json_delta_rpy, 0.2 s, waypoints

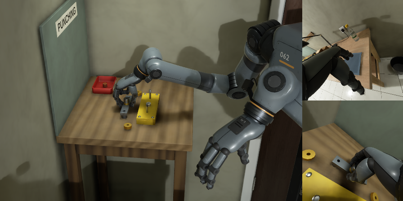R 428 -565 32, 1 -1 -100, 84 -54 1, 26, tips 17 24 124, 25 67 125, 6 66 125, -13 40 66. L 483 147 254, 0 0 -100, -100 0 0, 96, tips 17 13 122, 29 -106 123, 6 -107 125, -18 -107 121. Base. Camera 931 685 822, -38 -78 -50, -90 44 0

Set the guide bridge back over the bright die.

{"right": {"position": {"x": 0.2, "y": -0.2, "z": -0.2}, "grip": 0.26, "thumb": {"thumb_x": 0.0, "thumb_y": -1.4, "thumb_z": -0.2}, "index": {"index_x": 0.0, "index_y": -4.4, "index_z": 0.0}, "middle": {"middle_x": 0.0, "middle_y": -0.7, "middle_z": -0.2}, "ring": {"ring_x": -0.2, "ring_y": -0.3, "ring_z": -0.4}}, "left": {"position": {"x": 0.1, "y": -0.1, "z": 0.0}}, "base": {"forward": -0.1, "left": 0.0, "turn_left": 0.0}}
